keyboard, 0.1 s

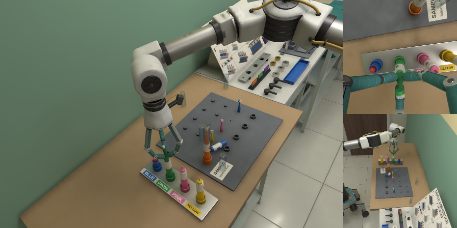R -88 612 491, 1 100 0, 17 0 -99, 10, tips 0 -11 198, 10 6 199, -10 6 199. Base. Camera 1610, -8 67 74, 99 11 0

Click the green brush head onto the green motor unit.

> z3 index 2 1 0 middle -1 1 0
